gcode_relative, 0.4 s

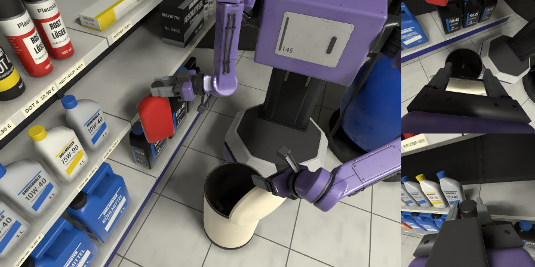R 411 -399 722, 26 -95 -20, -97 -26 -1, 39. L 509 6 613, -44 -55 -72, -78 62 0, 74. Camera 969 -9 1292, -59 -25 -77, -40 92 1

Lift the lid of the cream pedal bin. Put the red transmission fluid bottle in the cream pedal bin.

T1 G91 G1 X0.2 Y0.3 Z0.0 A0.2 B-0.2 C0.0 S29.7
T2 G91 G1 X0.1 Y0.0 Z-0.2 A-0.3 B-0.1 C-0.2 S63.8
